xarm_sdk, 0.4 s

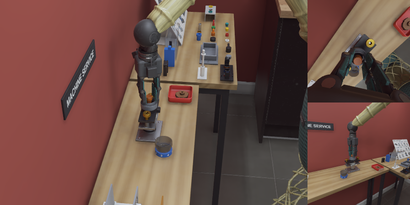R 719 -34 159, -1 -1 -100, -93 -37 1, 32. Camera 585 1256 1002, 8 -83 -56, -100 -9 -1
arm.set_servo_cartesian([719.0, -33.8, 159.5, 179.3, -0.5, -68.0])
arm.set_gripper_position(240)

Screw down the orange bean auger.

arm.set_servo_cartesian([719.4, -31.9, 159.3, 178.9, 0.2, -11.8])
